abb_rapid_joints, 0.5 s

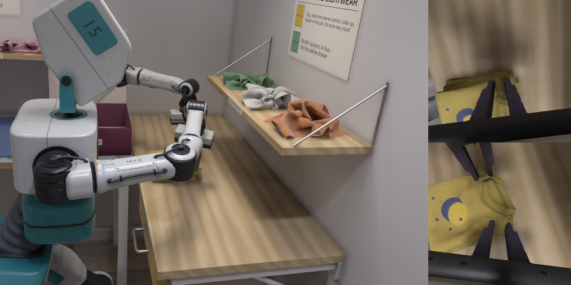R joints 92 -7 -78 66 -92 80 -171, 483 188 866, 10 36 -93, 90 -42 -7, 25. L joints 121 53 -116 94 -75 89 -55, 482 325 865, 1 5 -100, 100 -4 1, 24. Torso joints 209. Base. Camera 143 -1171 1504, 27 89 -36, 96 -26 9
T_ROB_R: MoveAbsJ [91.9,-7.5,-78.0,66.0,-92.5,79.6,-170.7], vmax, fine, tool0;
T_ROB_R: g_MoveTo 24.6;
T_ROB_L: MoveAbsJ [120.8,52.9,-116.3,94.4,-74.9,88.8,-55.0], vmax, fine, tool0;
T_ROB_L: g_MoveTo 23.8;
Set_torso [208.7];
Set_base [0.0,0.0,0.0];

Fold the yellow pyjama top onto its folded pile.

T_ROB_R: MoveAbsJ [92.5,-6.9,-79.7,67.4,-96.4,76.7,-170.6], vmax, fine, tool0;
T_ROB_L: MoveAbsJ [121.9,53.4,-117.7,95.7,-77.7,84.1,-54.1], vmax, fine, tool0;
T_ROB_L: g_MoveTo 26.8;
Set_base [-0.1,0.0,0.0];
